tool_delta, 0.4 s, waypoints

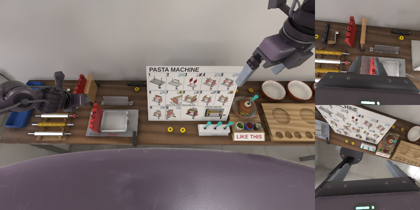R 277 331 259, 0 100 0, 94 0 34, 110. L -337 594 328, 1 87 49, 100 -1 -1, 40. Base. Head 0 63. Camera 769, 0 89 45, 100 0 0

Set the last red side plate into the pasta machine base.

R501500500 L594410594498471507500 B500500500
